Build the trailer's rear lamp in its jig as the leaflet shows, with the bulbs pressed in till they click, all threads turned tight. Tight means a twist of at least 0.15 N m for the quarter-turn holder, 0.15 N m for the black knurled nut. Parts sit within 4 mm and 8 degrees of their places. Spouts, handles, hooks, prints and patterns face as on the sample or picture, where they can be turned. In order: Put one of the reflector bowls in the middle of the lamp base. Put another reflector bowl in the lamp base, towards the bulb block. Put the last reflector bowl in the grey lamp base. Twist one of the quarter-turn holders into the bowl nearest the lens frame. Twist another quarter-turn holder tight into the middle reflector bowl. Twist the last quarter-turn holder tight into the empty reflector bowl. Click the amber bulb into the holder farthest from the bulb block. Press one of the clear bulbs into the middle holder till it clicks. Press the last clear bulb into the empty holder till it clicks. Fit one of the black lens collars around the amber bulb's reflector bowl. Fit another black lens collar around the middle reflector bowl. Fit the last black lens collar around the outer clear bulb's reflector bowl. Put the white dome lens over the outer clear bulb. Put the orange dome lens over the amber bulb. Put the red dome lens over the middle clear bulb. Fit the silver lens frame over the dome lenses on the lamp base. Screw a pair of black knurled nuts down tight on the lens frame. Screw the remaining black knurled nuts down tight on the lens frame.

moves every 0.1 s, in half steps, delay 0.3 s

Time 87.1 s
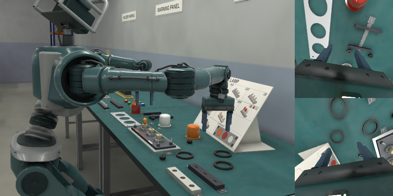C511 R569582515500600500400500491081e524527455 L498586640501600500592499538070e426524662

R500538500
R500520500
hold
hold
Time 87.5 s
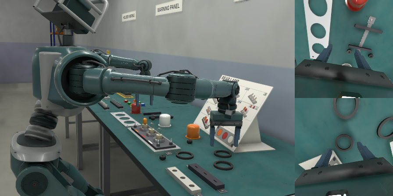C511 R575595513500600500400500497081e525532458 L498586640501600500592499538070e426524662

hold
R500514500
R500526500
R498528501
R500518500500500500483
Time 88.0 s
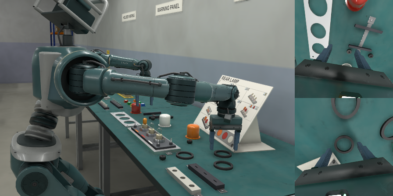C511 R575598513500600500400500497081e525533458 L498586640501600500592499538070e426524662

R500508500
hold
hold
R500496500500500500497
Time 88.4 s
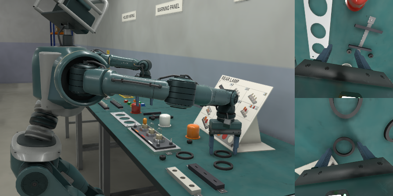C511 R575603513500600500400500497077e525535459 L498586640501600500592499538070e426524662

R498478501
R495454504
R484428513
R469414525
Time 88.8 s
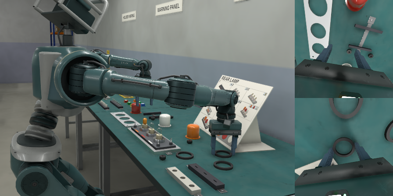C511 R575603513500600500400500497066e525536459 L498586640501600500592499538070e426524662

R449416541
R429432555
R415454566
R405472574
